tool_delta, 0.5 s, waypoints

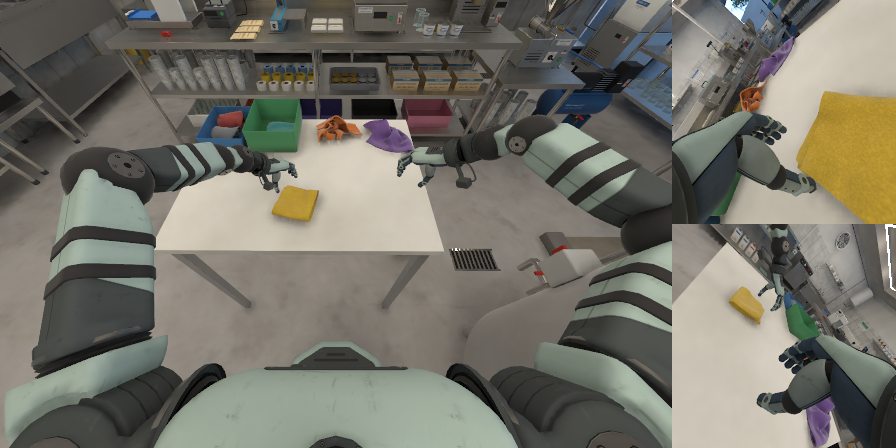R 208 447 453, -15 98 9, -84 -18 52, 50, tips 13 8 104, 18 70 105, 3 71 105, -11 71 102. L -170 554 540, 5 100 7, -61 9 -79, 70, tips 13 2 104, 18 -81 105, 3 -81 105, -11 -81 102. Base. Head 0 56. Camera 1411, 0 83 56, 100 0 0

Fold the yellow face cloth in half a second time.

R500500500500500500500t500499500i500501500m501500500r500500499 L493507497506502521500t500500500i500500500m500500500r500500500 B500500500
